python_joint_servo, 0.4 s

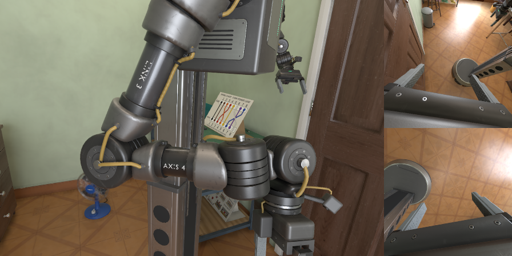R joints -29 9 -3 132 -34 -100 6, 227 -274 915, 11 -19 -98, 56 -80 22, 110. L joints 42 119 -94 104 -17 51 -148, 201 587 1154, 35 -61 -71, -87 -50 0, 110. Torso joints 945. Base. Camera 202 -617 1265, -39 88 -28, 91 42 5
right.servo_j([-0.507, 0.162, -0.059, 2.311, -0.595, -1.738, 0.110])
right.gripper.move(0.110)
left.servo_j([0.725, 2.071, -1.635, 1.814, -0.291, 0.899, -2.587])
left.gripper.move(0.110)
torso.move(0.945)
base.move(0.000, 0.000, 0.000)

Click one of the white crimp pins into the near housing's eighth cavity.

right.servo_j([-0.510, 0.165, -0.060, 2.314, -0.598, -1.737, 0.116])
left.servo_j([0.725, 2.073, -1.639, 1.814, -0.289, 0.900, -2.589])
base.move(-0.048, 0.001, -0.050)
